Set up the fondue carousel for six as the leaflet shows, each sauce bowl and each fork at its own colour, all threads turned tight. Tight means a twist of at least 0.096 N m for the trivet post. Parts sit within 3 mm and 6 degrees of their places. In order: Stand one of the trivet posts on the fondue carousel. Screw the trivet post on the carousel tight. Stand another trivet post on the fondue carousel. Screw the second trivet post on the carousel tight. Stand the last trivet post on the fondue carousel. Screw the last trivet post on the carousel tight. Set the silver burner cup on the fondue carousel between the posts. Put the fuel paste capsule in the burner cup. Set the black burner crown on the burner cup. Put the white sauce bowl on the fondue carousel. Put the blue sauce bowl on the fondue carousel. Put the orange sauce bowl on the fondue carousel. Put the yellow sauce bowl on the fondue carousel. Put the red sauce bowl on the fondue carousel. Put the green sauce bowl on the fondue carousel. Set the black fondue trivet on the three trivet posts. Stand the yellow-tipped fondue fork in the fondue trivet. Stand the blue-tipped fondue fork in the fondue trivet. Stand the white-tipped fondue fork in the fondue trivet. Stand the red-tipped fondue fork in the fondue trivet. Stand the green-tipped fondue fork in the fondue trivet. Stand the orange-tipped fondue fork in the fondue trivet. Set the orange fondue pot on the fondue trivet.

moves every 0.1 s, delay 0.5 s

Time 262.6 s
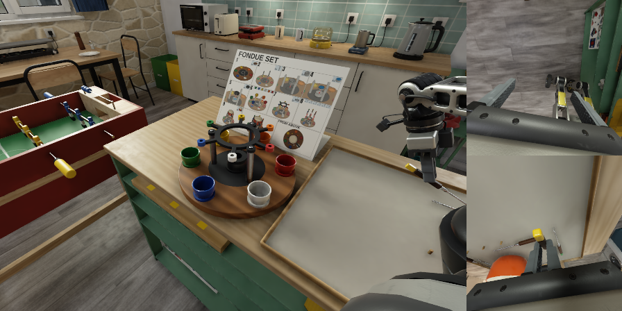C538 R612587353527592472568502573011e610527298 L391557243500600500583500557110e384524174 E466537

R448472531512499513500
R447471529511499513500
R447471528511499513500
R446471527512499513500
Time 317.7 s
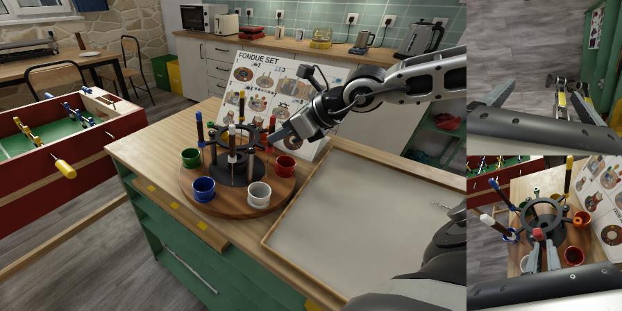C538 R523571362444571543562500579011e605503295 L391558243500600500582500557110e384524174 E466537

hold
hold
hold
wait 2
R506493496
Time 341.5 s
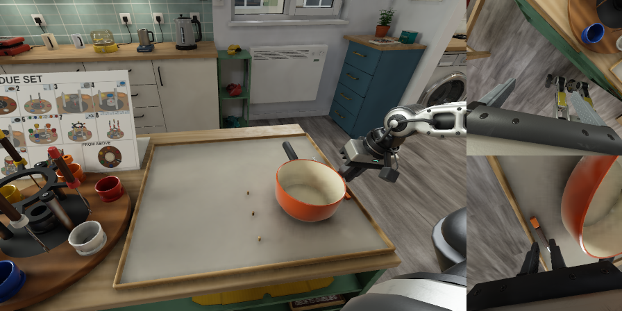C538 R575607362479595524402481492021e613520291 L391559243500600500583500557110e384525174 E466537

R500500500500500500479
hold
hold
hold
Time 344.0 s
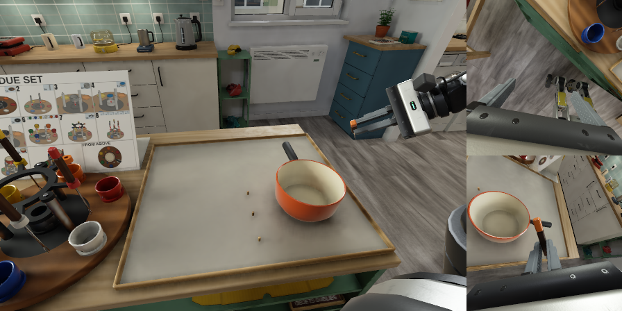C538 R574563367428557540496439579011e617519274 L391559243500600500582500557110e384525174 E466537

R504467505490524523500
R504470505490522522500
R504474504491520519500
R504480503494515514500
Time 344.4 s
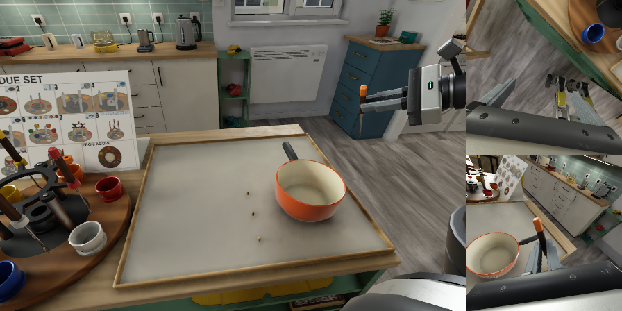C538 R575549370429539559545460580011e617516266 L391559243500600500582500557110e384525174 E466537

R503486502496509509500
R502494501498504505500
R500498500
hold
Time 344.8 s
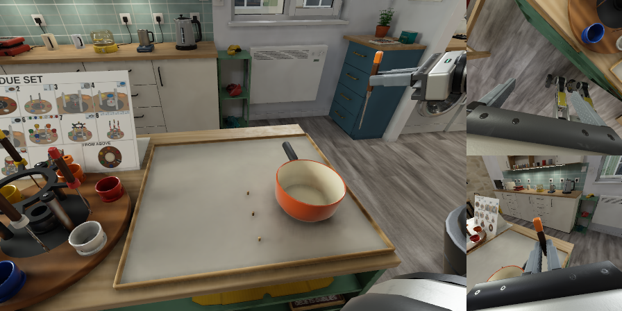C538 R577536372441528576577491563011e616510259 L391559243500600500582500557110e384525174 E466537

hold
B500500501
B500500505
B500500512
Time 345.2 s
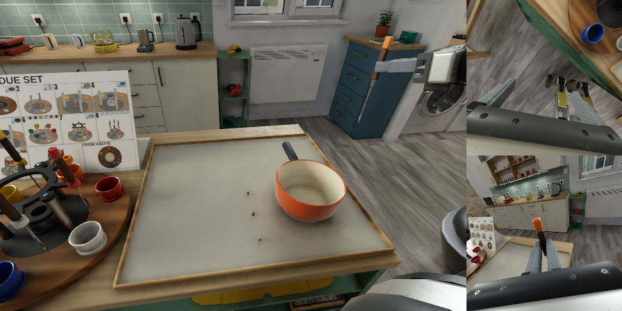C538 R578532372446526580583500556011e615508257 L391559243500600500583500556110e384525174 E466537

B500500521
R499500501 B500500530
L500500499 B500500539
B500500547
B500500554
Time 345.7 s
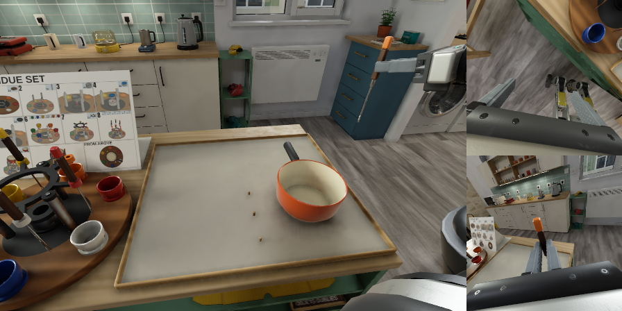C538 R578532372446526580583500556011e615508256 L391559243500600500582500557110e383525175 E466537

R499500500 B500500560
B500500566
L499500499 B500500571
B500500575
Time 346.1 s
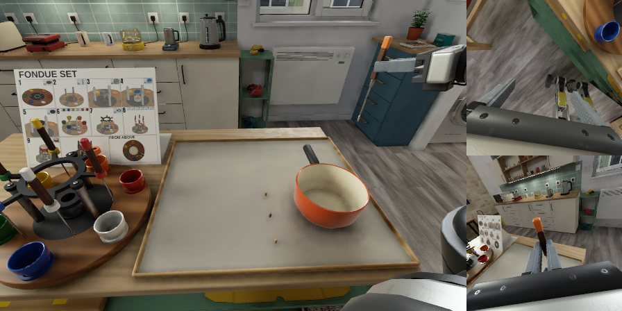C538 R578532372446526580583500556011e615508257 L391559242500600500582500557110e384525174 E466537

B500500578
R500500500 B500500580
B500500582
B500500582
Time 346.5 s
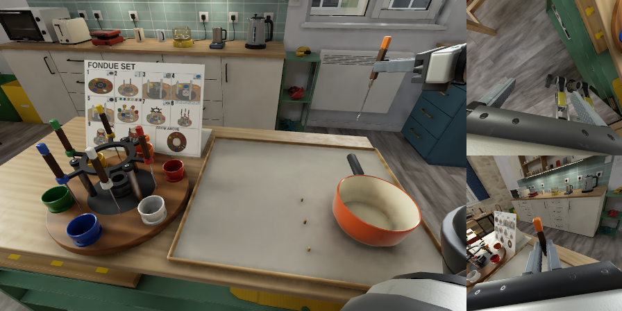C538 R577532372446526580583500556011e616508254 L391559242500600500582500557110e382525177 E466537

B500500581
B500500579
B500500577
B500500573
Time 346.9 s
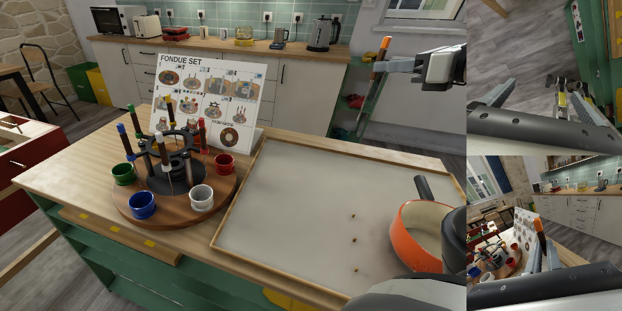C538 R577532372446526580583500556011e616508254 L391559242500600500582500557110e382525177 E466537

B500500568
B500500562
B500500556
B500500550
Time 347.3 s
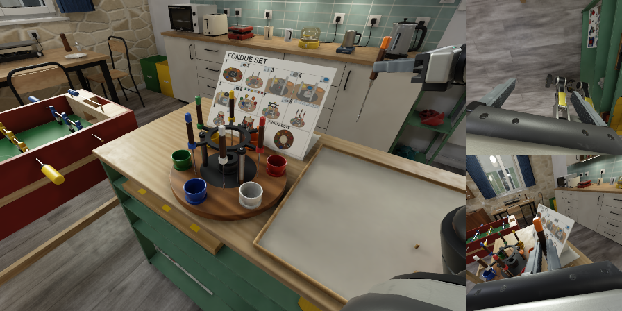C538 R577532372446526580583500556011e616508254 L391559242500600500582500557110e382525177 E466537

L501500501 B500500542
R501500499 B500500534
B500500525
B500500516
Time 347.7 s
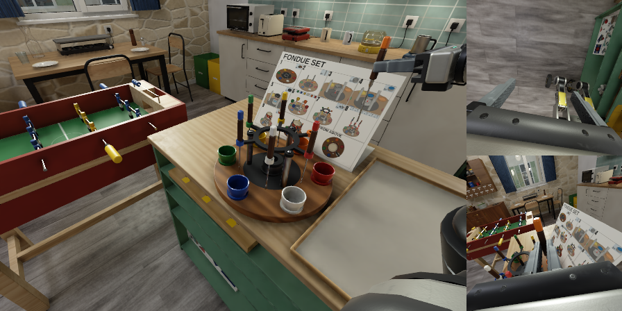C538 R577532372446526580583500556011e615508258 L391559242500600500583500557110e384525173 E466537

R502500500 L500500501 B500500507
hold
hold
hold
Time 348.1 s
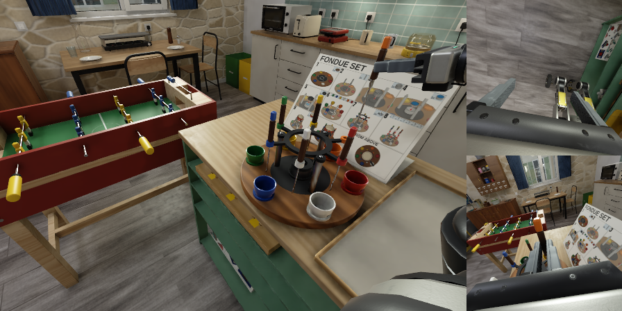C538 R578532372446526580583500556011e615508257 L391559242500600500583500556110e384525174 E466537

hold
R501506499
R502513498500501500500
R503518498
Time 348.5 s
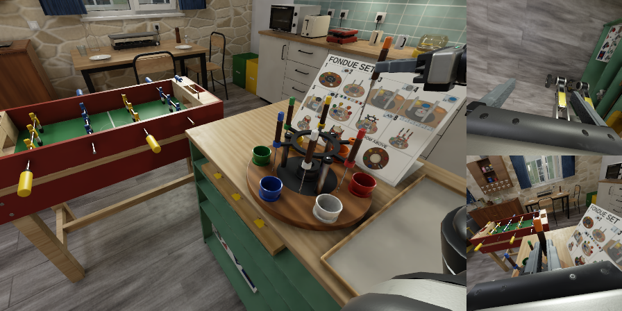C538 R578532372446526580583500556011e615508257 L391559243500600500582500557110e384525174 E466537

R503521498500501500500
R502519499
R501514499
R500507500
hold
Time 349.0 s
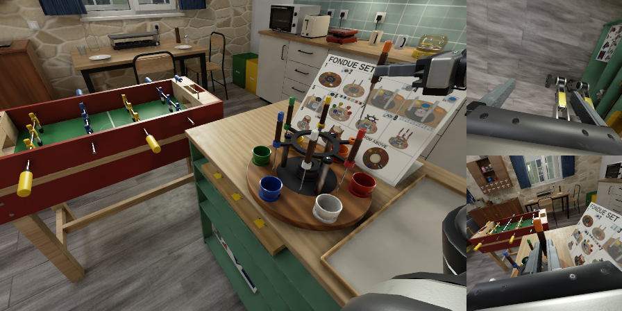C538 R579536372446526580583500556011e616511257 L391559243500600500583500557110e384525174 E466537

hold
hold
hold
hold
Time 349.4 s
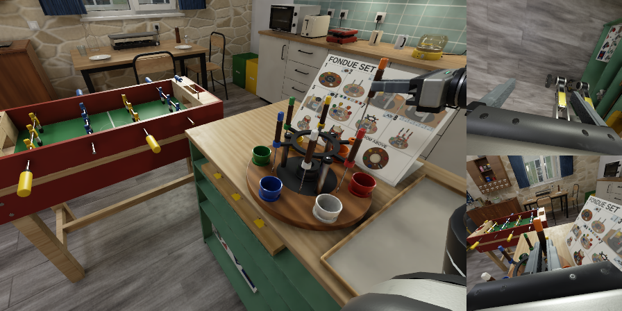C538 R579543371447526581583500555011e617515257 L391559243500600500583500557110e384525174 E466537

hold
R500500500501500500500
R500501501
R500502501501500500500
R500504500
R500506500
R500506500
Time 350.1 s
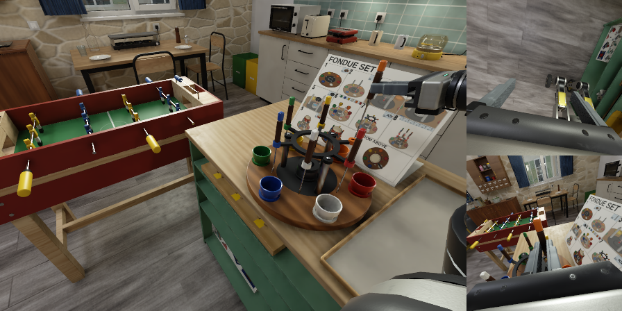C538 R579543371447525581583500555011e617515257 L391559243500600500582500557110e384525174 E466537

R500505500
R500506500
R500506500
R500505500
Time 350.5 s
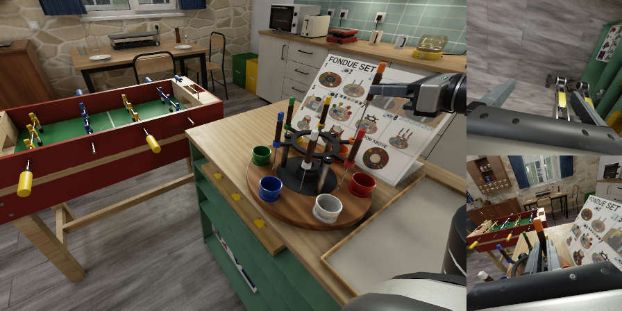C538 R579545372447525581583499555011e617517257 L391559243500600500582500557110e384525174 E466537

R500505500
hold
hold
hold
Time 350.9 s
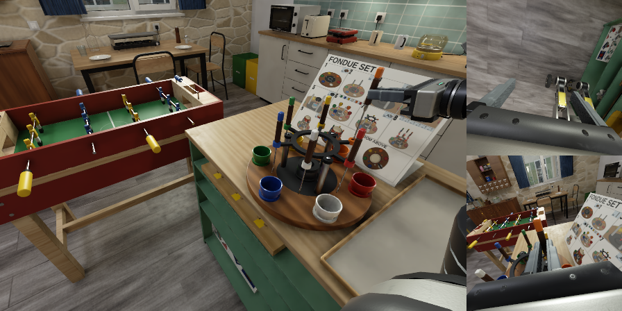C538 R579547372447525581583499555011e618519257 L391559243500600500582500557110e384525174 E466537

hold
hold
R500509500
R500518500
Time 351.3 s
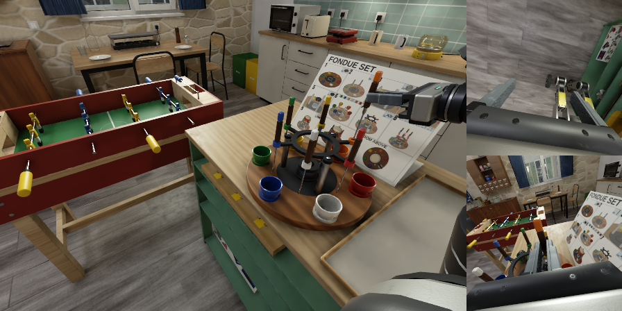C538 R579549372447525581583499555011e618520257 L391559243500600500582500557110e384525174 E466537

R500527500
R500532500
R500532500
R501528500
R500521500500500500500
R499514500
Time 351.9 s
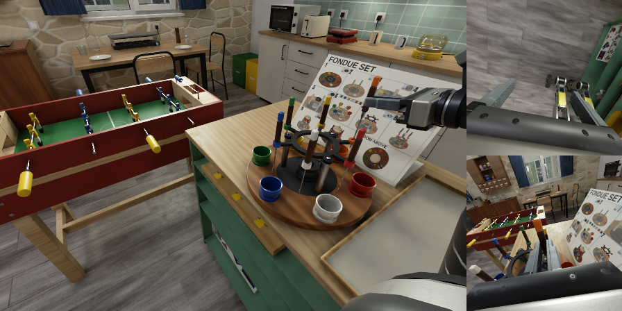C538 R579554372447525581583499555011e619525258 L391559243500600500583500557110e384525174 E466537

R500510500
R500509500
hold
R500501500
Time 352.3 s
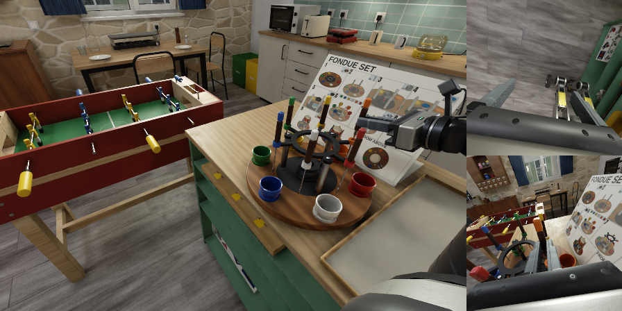C538 R579567372447525581583499555011e619534259 L391559243500600500583500557110e384525174 E466537

hold
hold
hold
R500500500500500500510
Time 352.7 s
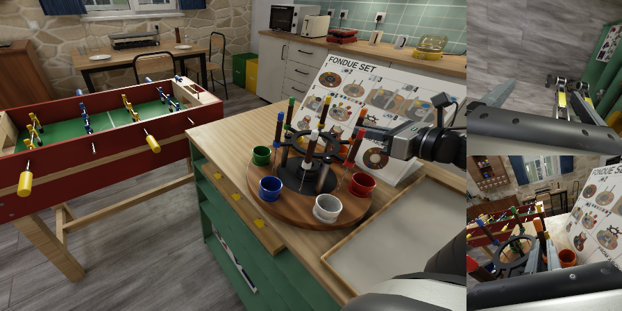C538 R579571372447525581583499555011e619536259 L391559243500600500582500557110e384525174 E466537

hold
hold
hold
hold
hold
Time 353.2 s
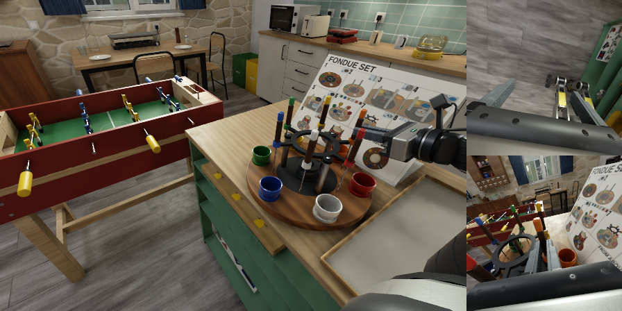C538 R579571372447525581584499555021e619536259 L391559243500600500582500557110e384525174 E466537

R505497493
R509495485500499499500
R508493481499492495500
R505494481498484489503
R503496478497478484500
R501498474497475482500
R501501474496473481500
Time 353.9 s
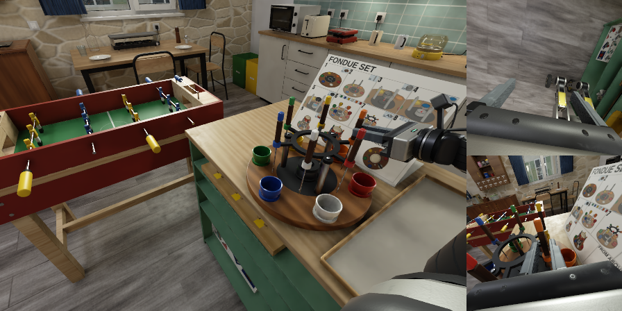C538 R581570369447525581583499555021e619535256 L391559243500600500583500557110e384525174 E466537

R501504476496472480500e496474518
R501506479496472480500e496479520
R502506480496473481503e496484520
R504506481496473481500
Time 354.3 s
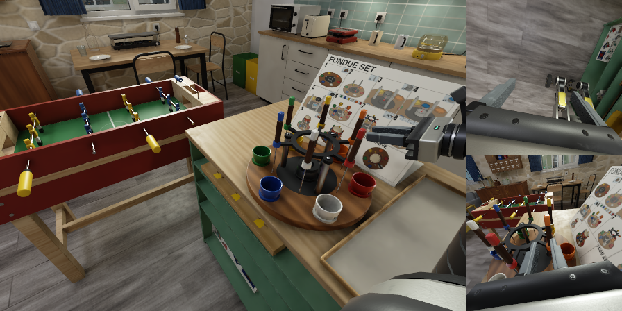C538 R583568360434538565566488574024e618523256 L391559243500600500582500557110e384525174 E466537

R505506481496473481500
R505506481496473481500
R506507480497473480500
R506507480497473480500
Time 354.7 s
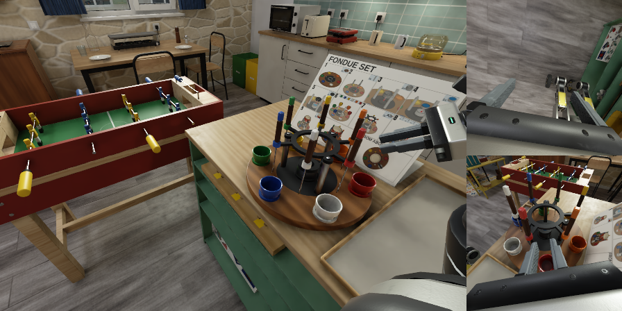C538 R583569350429562533525479594024e617513264 L391559243500600500582500557110e384525174 E466537

R507506480496473481503
R507506482496476483500
R506505485497479486500
R505504489498484489500
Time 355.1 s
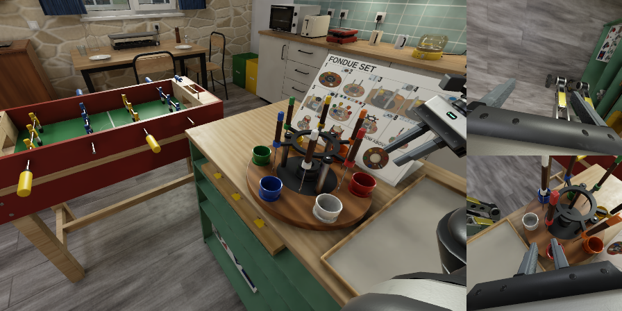C538 R585572342443582502480484597027e615508271 L391559243500600500582500557110e384525174 E466537

R504503492498489492500
R502501496499495496500
hold
hold
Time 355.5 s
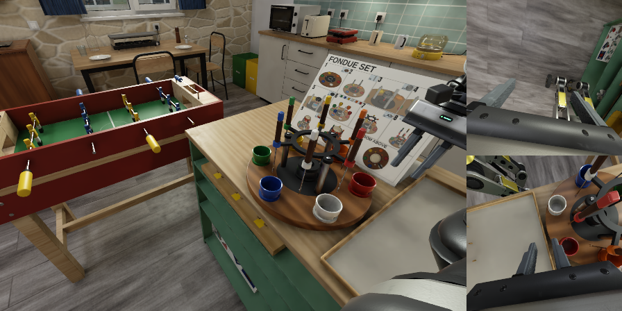C538 R588575333470593481443499582030e613504275 L391559243500600500583500557110e384525174 E466537

R500500500500500500500
B500500499
B500500493
B500500482
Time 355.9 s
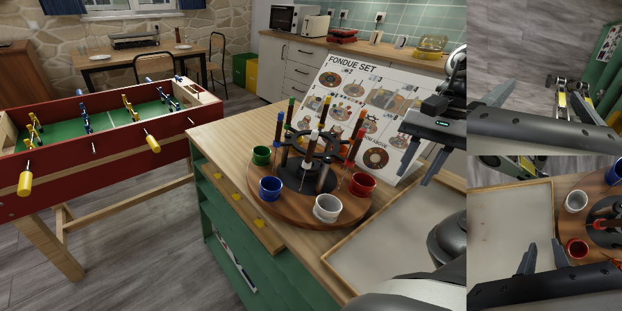C538 R590576331483595475432507573030e612503276 L391559243500600500583500556110e384525174 E466537

B500500468
R501500499 L500500501 B500500456
B500500445
L501500501 B500500437
R501500500 B500500430
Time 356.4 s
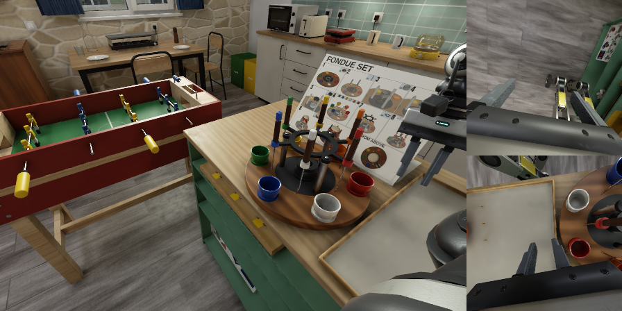C538 R590576331483595475432507573030e612503276 L391559243500600500582500557110e384525174 E466537

B500500426
L500500500 B500500425
B500500426
B500500429
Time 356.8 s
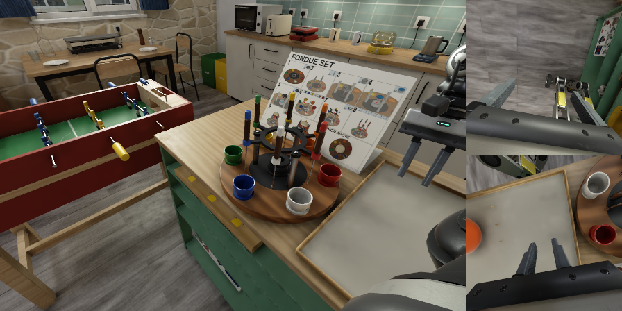C538 R590575330482595475432506573030e610503278 L391559243500600500582500557110e385525171 E466537

B500500435
B500500443
B500500453
R499500500 B500500464
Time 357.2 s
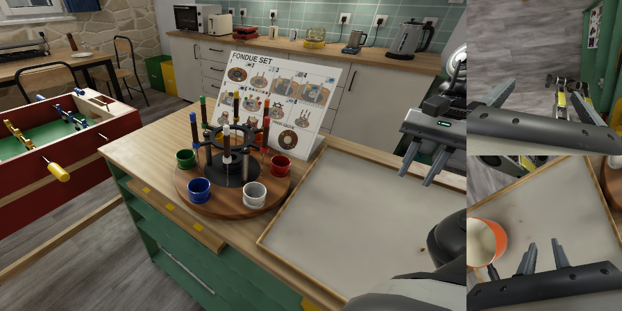C538 R590575330482595476432506573030e612503275 L391559243500600500582500557110e383525175 E466537

L500500499 B500500477
B500500490
R499500501 L499500499
hold
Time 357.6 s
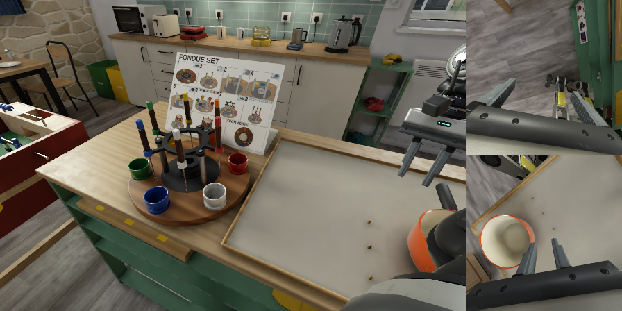C538 R590576330482595476432506573030e612503275 L391559243500600500582500557110e383525174 E466537

hold
hold
R501506499
R502513498
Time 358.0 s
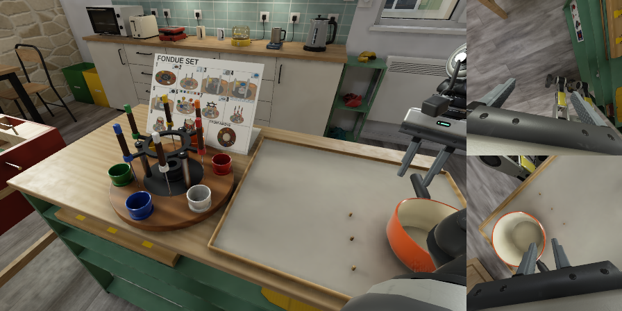C538 R590576331482595475432506573030e612503276 L391559243500600500583500556110e383525174 E466537

R502519497500501500500
R502521496
R501518496
R499513497
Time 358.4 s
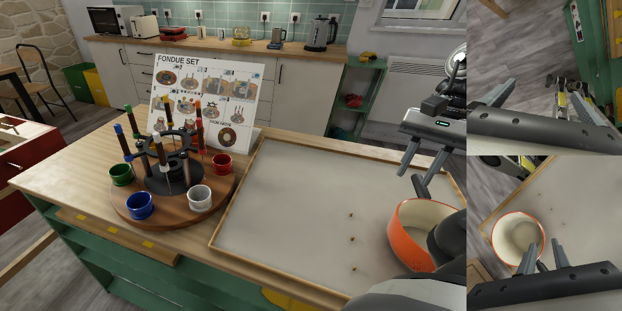C538 R590576330483595475432507573030e612503276 L391559243500600500583500557110e384525174 E466537

R499507498
hold
hold
hold
